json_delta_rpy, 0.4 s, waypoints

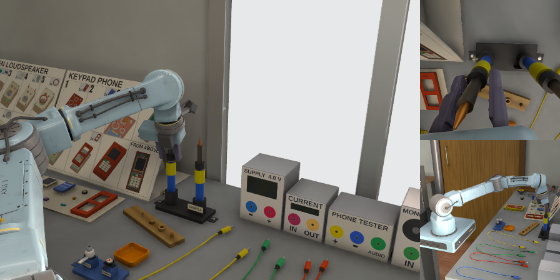R 664 217 147, 34 8 -94, 23 -97 0, 31. Camera -170 -381 568, 80 48 -35, 52 -85 2

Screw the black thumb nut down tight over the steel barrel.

{"arm": {"position": {"x": 10.0, "y": 4.1, "z": -0.3}, "rotation": {"roll": 0.4, "pitch": -0.1, "yaw": 45.1}}}
